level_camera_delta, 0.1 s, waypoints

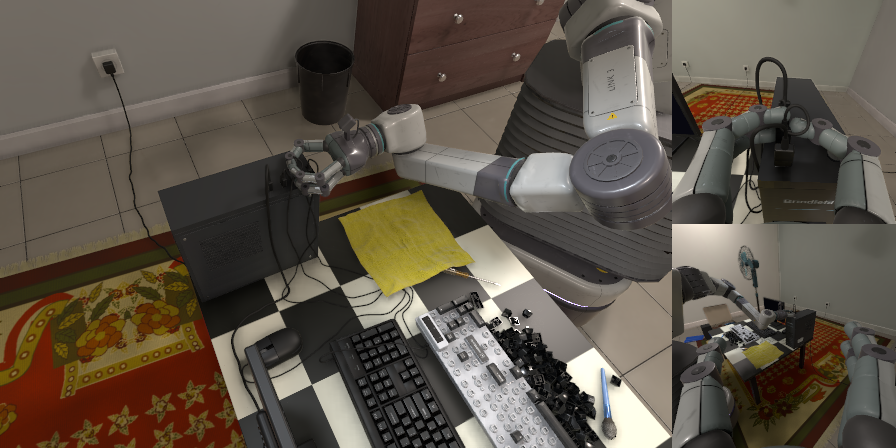R 204 350 1205, -28 7 -96, -96 -3 28, 126, tips 0 -75 146, 12 74 147, -12 74 147. L -55 559 531, -89 13 -44, -45 -1 89, 4, tips 0 14 128, 12 -2 131, -12 -13 130. Camera 839, 4 80 60, 100 -5 0

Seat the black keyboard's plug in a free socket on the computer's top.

R499500500500500500500 L500504498500500498496t500486492i500512492m500512495
